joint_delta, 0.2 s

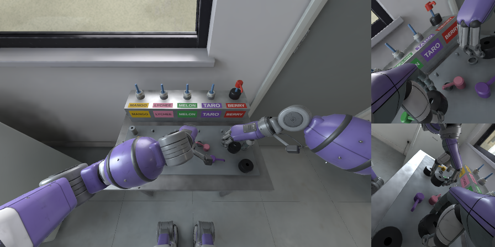R joints 50 65 -46 114 89 -56 -49, 381 -197 65, 0 0 -100, 18 98 0, 42, tips 15 17 124, 21 74 125, 4 75 125, -12 68 122. L joints 54 23 -66 125 5 -92 58, 383 -18 66, 0 0 -100, -97 25 0, 43, tips 15 -17 124, 21 -75 125, 4 -76 125, -12 -69 121. Torso joints 434. Base. Head 0 55. Camera 157 0 546, 57 0 -82, 0 -100 0

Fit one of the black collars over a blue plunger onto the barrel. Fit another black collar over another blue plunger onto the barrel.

R576468494481508445536485t500517497i500490498m500492498r500500500 L536474547492515415540485t501482497i500511498m500507498r500500500 B500500500 E500500
